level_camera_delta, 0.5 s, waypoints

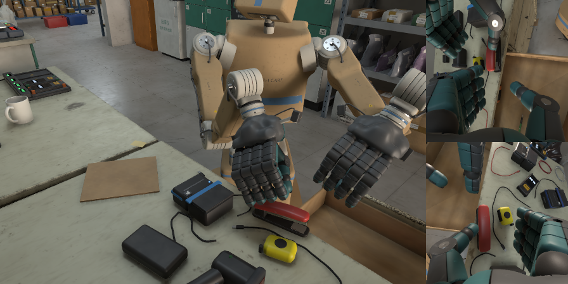R 149 481 603, 27 76 -59, -60 -34 -72, 84, tips 0 -57 181, 43 54 184, 14 54 184, -14 54 184, -43 54 184. L 303 470 602, -54 82 -21, 48 50 72, 58, tips 0 44 180, 43 -40 183, 14 -40 183, -14 -40 183, -43 -40 183. Camera 723, 0 51 86, 100 0 0

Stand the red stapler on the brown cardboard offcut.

R511508508500500500501t500499500i500501500m500501500r500501500l500501500 L499500500500500499499t500499500i500500500m500499500r500500500l500500500
